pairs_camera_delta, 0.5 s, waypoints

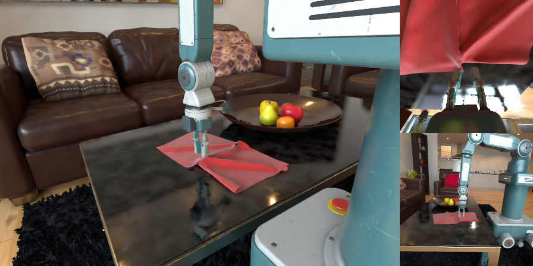R 4 48 637, 6 92 38, 62 26 -74, 18. Base. Camera 790, -5 -92 -38

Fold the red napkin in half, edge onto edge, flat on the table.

position x=-30 y=+17 z=+11 rotation rx=-0.4 ry=-4.9 rz=-1.8 | base forward=+0 left=+0 turn_left=+0.0
